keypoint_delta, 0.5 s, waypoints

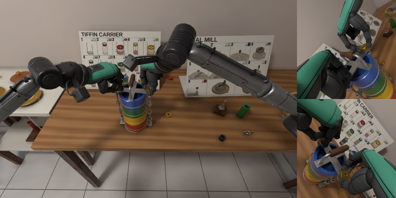R 4 324 366, 0 100 0, -42 0 91, 18, tips 16 31 124, 24 63 125, 6 64 125, -10 40 60, -21 40 54. L -100 329 370, 26 93 26, -66 36 -66, 0, tips 21 -44 80, 17 -51 125, 7 -44 75, -10 -40 66, -22 -39 59. Base. Head 0 42. Camera 541, 0 72 70, 100 0 0

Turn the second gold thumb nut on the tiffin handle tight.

R501500501490501511508501486t501524491i498488496m499487495r500501496l500501497 L500510502498501496498502497t500500500i500501499m500500500r500500500l500500500 B500500500
